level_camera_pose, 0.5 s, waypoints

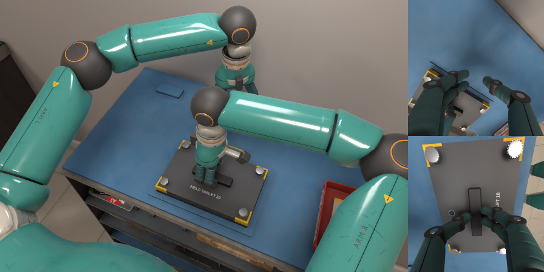R -3 641 386, 0 100 2, -41 2 -91, 16, tips 0 -17 145, 12 16 146, -12 16 146. L 53 587 539, 1 100 0, 99 -1 17, 24, tips 0 21 145, 12 -20 147, -12 -20 146. Base. Camera 700, -3 79 61, 100 4 0
R499660346500600502459502409016t500500500i500500500m500500500 L513647385501600500599499517024t500500500i500500500m500500500 B500500500

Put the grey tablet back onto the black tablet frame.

R499660346500600502459502409002t500499500i500501500m500501500 L508649382500600500588499547025t500501500i500499500
